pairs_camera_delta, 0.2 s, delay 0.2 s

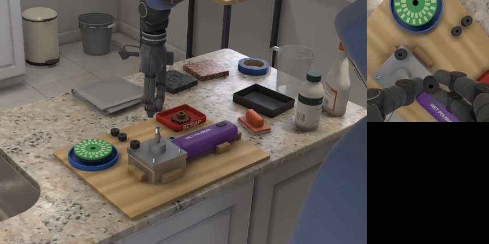R -80 -40 1571, -5 88 47, 13 -46 88, 12, tips 0 -17 176, 15 18 178, -15 17 178. Base. Camera 1784, 4 -88 -47

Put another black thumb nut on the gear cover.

position x=+70 y=+29 z=-49 rotation rx=+1.1 ry=-24.8 rz=-13.7 grip=-12 thumb thumb_x=+0 thumb_y=+9 thumb_z=-3 index index_x=+0 index_y=-6 index_z=-2 middle middle_x=+0 middle_y=-8 middle_z=-3 | base forward=+0 left=+0 turn_left=+0.0
